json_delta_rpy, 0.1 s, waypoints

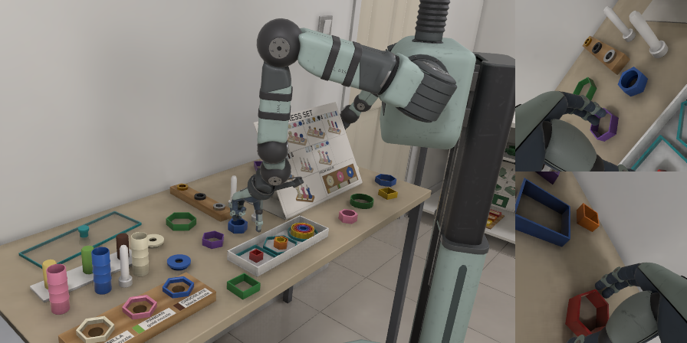R 304 -641 21, 1 0 -100, 97 -22 1, 60, tips 12 3 105, 20 76 106, 5 76 106, -8 34 55. L 426 130 90, -1 0 -100, -82 57 1, 66, tips 13 0 105, 20 -79 105, 5 -79 105, -8 -34 55. Base. Camera 209 1227 681, 17 -91 -38, -98 -20 5

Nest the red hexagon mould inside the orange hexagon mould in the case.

{"right": {"position": {"x": 0.2, "y": 0.0, "z": 0.4}, "rotation": {"roll": -0.1, "pitch": -0.1, "yaw": 0.5}, "grip": 0.71, "thumb": {"thumb_x": 0.4, "thumb_y": 1.0, "thumb_z": 0.0}, "index": {"index_x": 0.0, "index_y": -0.1, "index_z": -0.1}, "middle": {"middle_x": 0.4, "middle_y": -2.0, "middle_z": 0.0}, "ring": {"ring_x": 0.0, "ring_y": 0.0, "ring_z": 1.0}}, "left": {"position": {"x": -0.1, "y": 0.6, "z": -0.1}, "thumb": {"thumb_x": 0.1, "thumb_y": 0.1, "thumb_z": 0.0}, "index": {"index_x": -0.3, "index_y": -0.3, "index_z": -0.1}, "middle": {"middle_x": 0.0, "middle_y": -0.2, "middle_z": 0.0}, "ring": {"ring_x": 0.0, "ring_y": 0.2, "ring_z": 0.2}}, "base": {"forward": 0.7, "left": 0.5, "turn_left": 0.0}}
